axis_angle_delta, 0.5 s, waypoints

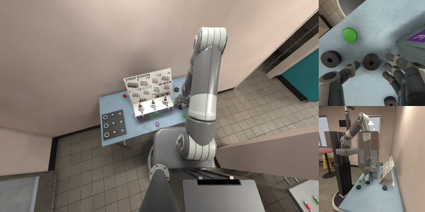R 466 -58 33, 0 0 -100, 33 94 0, 67, tips 0 -46 176, 30 44 178, 0 45 178, -30 44 178. Base. Head 0 63. Camera 3 156 944, 45 0 -89, -1 -100 0

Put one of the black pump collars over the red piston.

position: 0.0 0.0 -1.6; rotation: 0.21 -0.69 -0.69 0.1; gripper: 4.4; thumb: 0.0 1.2 0.0; index: 0.0 -1.2 0.0; middle: 0.0 -1.2 0.0; ring: 0.0 -1.2 0.0
base: 0.0 0.0 0.0
